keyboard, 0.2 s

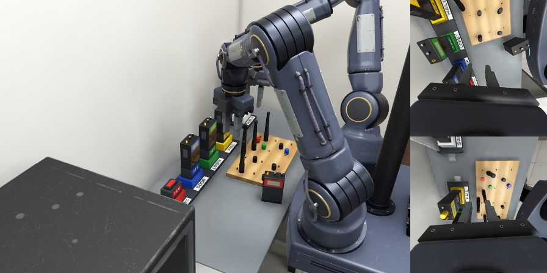R 158 579 1171, 0 100 0, 93 0 -37, 30. L 78 575 979, -1 100 0, 68 1 -73, 30. Base. Camera 763, 0 52 86, 100 -1 0

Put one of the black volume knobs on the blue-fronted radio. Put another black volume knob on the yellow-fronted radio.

R> d39 f22 s6 q2 L> d43 f16 e8
